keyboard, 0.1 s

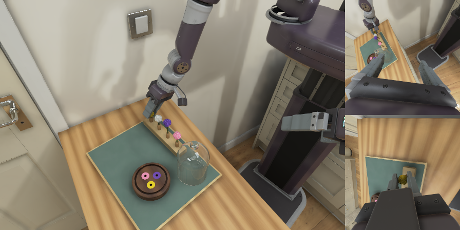R -88 575 577, -47 87 -12, 52 39 76, 27. L 275 352 299, -29 73 62, 93 37 0, 94. Camera 651, -1 71 70, 100 1 0

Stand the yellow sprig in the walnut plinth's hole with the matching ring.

R> r4 w1 x2
